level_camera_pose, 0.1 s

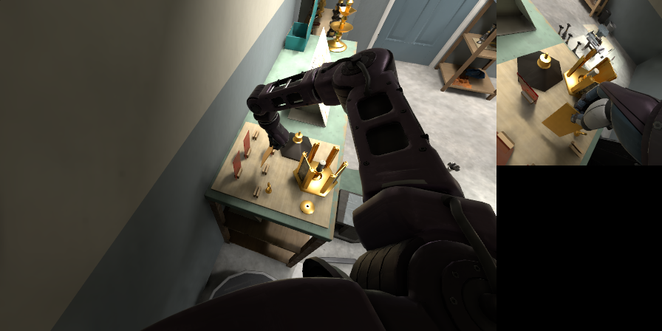R 86 547 453, -25 97 5, 95 25 -17, 0, tips 13 36 104, 19 45 105, 5 45 105, -8 34 49, -18 34 44. Base. Head -18 56. Camera 719, 0 83 56, 100 0 0
R521637363475597505595525483000t500500500i500500500m500500500r500500500l500500500 B500500500 E500500

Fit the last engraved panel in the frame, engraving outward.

R528631365470595499595530506000t506535476i496481490m498483489r500501499l500500499 E501500
